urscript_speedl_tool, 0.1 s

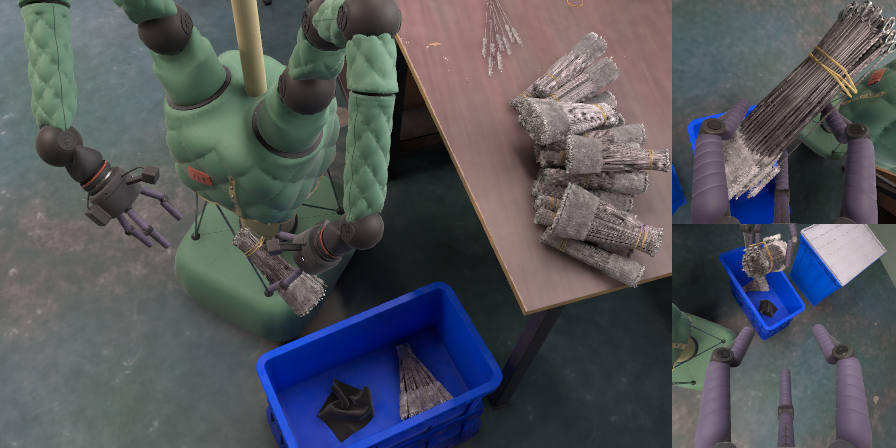R -326 1159 711, 62 73 -29, 27 -54 -80, 74. L -115 1260 693, -63 77 9, -48 -48 73, 86. Camera 2050, 0 85 53, 100 0 0

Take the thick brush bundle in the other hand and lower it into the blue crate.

speedl(in_tool([0.019, 0.035, 0.014, 0.11, 0.01, -0.53]), a=5) # right
rq_move(70) # right
speedl(in_tool([0.108, 0.049, 0.135, -0.18, 0.39, -0.25]), a=5) # left
rq_move(63) # left
